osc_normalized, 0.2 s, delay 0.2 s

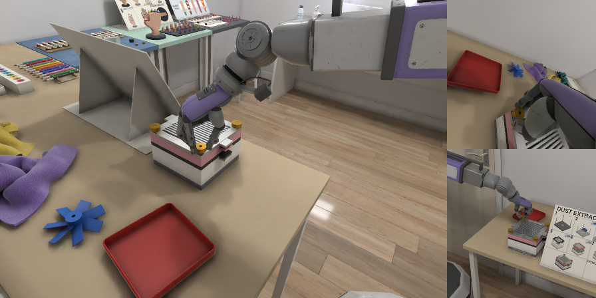R 668 125 880, 0 -2 -100, 72 70 -1, 17, tips 15 30 121, 23 63 123, 6 62 122, -8 28 65, -17 31 56. Base. Camera 391 516 1216, 40 -71 -58, -85 -52 5

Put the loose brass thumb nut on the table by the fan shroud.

[0.000, -0.006, 0.001, -0.002, -0.005, 0.630, 0.95, 0.000, 0.000, 0.000, 0.000, 0.000, 0.000, 0.000, 0.000, 0.000, 0.000, 0.000, 0.000, 0.000, 0.000, 0.000, 0.000, 0.000, 0.000]
